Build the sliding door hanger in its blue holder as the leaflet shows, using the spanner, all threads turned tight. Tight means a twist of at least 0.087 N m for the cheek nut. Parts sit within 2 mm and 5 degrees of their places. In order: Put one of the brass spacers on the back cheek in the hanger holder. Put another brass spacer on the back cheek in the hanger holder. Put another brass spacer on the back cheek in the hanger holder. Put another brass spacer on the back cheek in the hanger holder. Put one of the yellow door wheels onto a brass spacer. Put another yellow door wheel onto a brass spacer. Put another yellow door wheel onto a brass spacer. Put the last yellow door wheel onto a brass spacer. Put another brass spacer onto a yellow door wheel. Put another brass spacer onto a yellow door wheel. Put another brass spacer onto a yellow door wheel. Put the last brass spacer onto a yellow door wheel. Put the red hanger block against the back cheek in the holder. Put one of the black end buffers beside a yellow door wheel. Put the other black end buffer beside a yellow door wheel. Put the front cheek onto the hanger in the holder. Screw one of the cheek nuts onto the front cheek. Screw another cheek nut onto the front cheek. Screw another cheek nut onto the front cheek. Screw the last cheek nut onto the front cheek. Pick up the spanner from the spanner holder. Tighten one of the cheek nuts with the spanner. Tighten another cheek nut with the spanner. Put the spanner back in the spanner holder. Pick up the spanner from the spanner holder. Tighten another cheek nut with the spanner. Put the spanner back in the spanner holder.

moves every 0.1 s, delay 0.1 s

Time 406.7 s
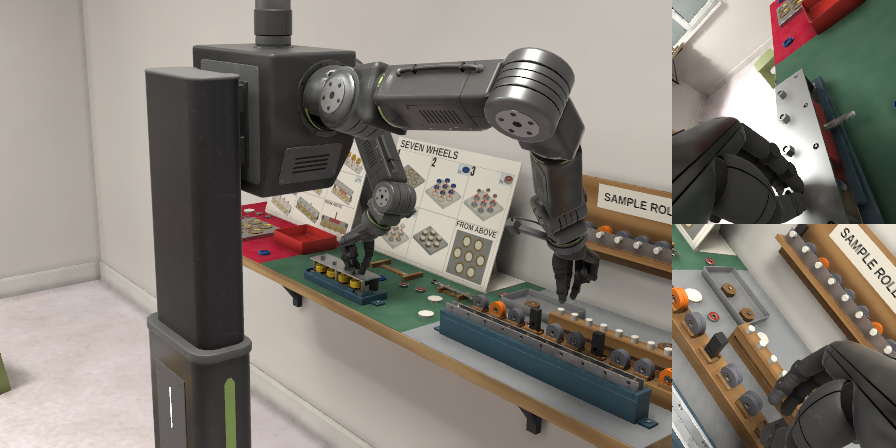C515 R604624582500600500560500580016t512525604i520554605m505554606r492533555l482533550e565531512 L518645677500600499578499437001t514469604i519458604m506453606r492464547l482465543e508546702

L498499498
hold
hold
L498499498500499500500t495493498
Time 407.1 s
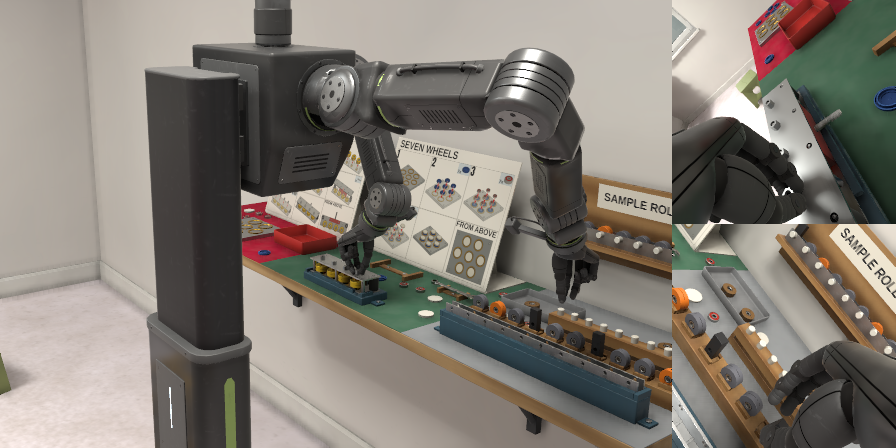C515 R604624582500600500560500580016t512525604i520554605m505554606r492533555l482533550e565531512 L518645677500600500570500429001t514469604i519458604m506453606r492464547l482465543e510545700

L498498498500497500500t498497499i500501500m500503499
L498498498500492500500t501500500i500499500m500499500
L498496498500487500500t500501500
L498494499500477499500t500502500i500498500m500498500
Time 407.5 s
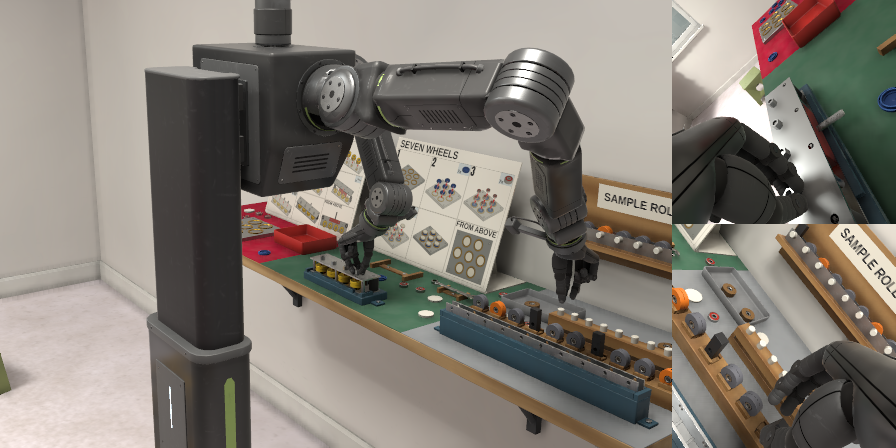C515 R604624582500600500560500580016t512525604i520554605m505554606r492533555l482533550e565531512 L518644677500600500573500432004t515470604i520457604m506452606r492464547l482465543e510545700

L498492498500466499500t499502500i500498500m500498500
L498492499500452500500t499503499i500497499m500496499e482504519
L499493500500440500500t499505500i500492500m500494499r500500501l500500502e475507524
L499495500500432500500t499503500i500492501m499495499r500502505l500501503e471509526
